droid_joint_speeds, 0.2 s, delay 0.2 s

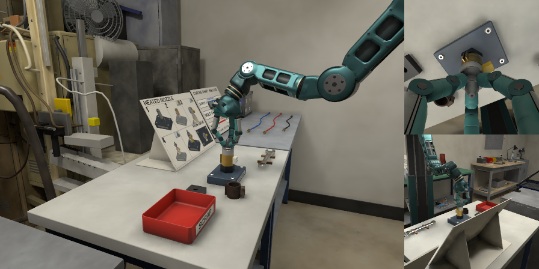R joints -6 29 75 29 -76 134, 579 103 133, -1 0 -100, -61 -79 1, 14, tips 0 -15 152, 14 8 152, -13 7 152. Torso joints 844. Base. Camera 46 781 369, 68 -70 -24, -72 -70 0

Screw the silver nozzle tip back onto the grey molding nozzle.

[-0.12, -0.03, 0.05, -0.58, 0.11, 0.87, 1.00, 0.000, 0.000, 0.000, 0.000, 0.000, 0.000, 0.000, 0.000, 0.000, 0.000, 0.000, 0.000, 0.00]
